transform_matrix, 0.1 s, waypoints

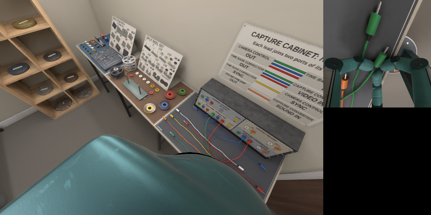R 277 -261 858, 0 0 -100, -95 30 0, 12, tips 0 -16 137, 13 8 137, -11 6 137. Base. Camera 81 48 1614, 40 37 -84, 68 -73 0
matrix: -0.298 -0.955 -0.003 0.277 -0.955 0.298 0.002 -0.261 -0.001 0.004 -1.000 0.858; gripper: 0.012; thumb: 0.000 -0.016 0.137; index: 0.013 0.008 0.137; middle: -0.011 0.006 0.137
base: 0.000 0.000 0.000

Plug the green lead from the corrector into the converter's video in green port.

matrix: -0.289 -0.957 -0.010 0.277 -0.957 0.289 0.003 -0.261 0.000 0.011 -1.000 0.857; gripper: 0.009; thumb: 0.000 -0.018 0.137; index: 0.013 0.007 0.136; middle: -0.006 0.003 0.137
